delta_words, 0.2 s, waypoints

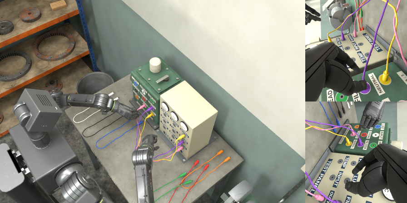R 2 1253 654, 61 74 28, -42 0 91, 9, tips 13 24 105, 13 54 105, 6 36 62, -9 33 56, -18 33 50. L -100 1309 873, 68 55 49, -58 0 81, 9, tips 12 -24 104, 13 -55 105, 6 -37 62, -8 -33 55, -18 -32 50. Base. Camera 1464, -1 81 59, 100 1 0

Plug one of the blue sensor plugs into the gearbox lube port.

R right 0 close 1t500500500i500500500m500500500l500500500 L left 49 down 40 away 18 tipnear 1 cw 1 tipleft 2t500500500i500500500m500500500r500500499l500499500 B500500500
